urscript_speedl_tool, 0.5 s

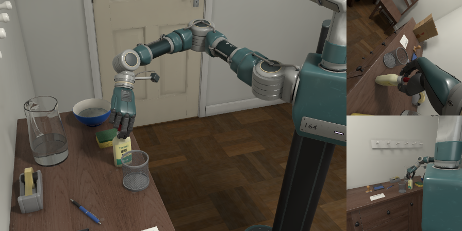R -157 614 917, -29 95 -10, 30 -1 -95, 21, tips 15 26 125, 24 62 126, 7 62 126, -10 40 66, -21 39 59. Camera 742, 1 52 86, 100 -1 0

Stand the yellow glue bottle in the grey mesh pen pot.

speedl(in_tool([-0.001, 0.000, -0.002, 0.00, 0.00, 0.00]), a=5)
rq_move(243)
set_thumb([0.002, 0.028, -0.006])
set_index([-0.002, -0.014, -0.005])
set_middle([-0.002, -0.001, -0.005])
set_ring([0.000, 0.000, -0.010])
set_little([0.003, 0.000, -0.009])
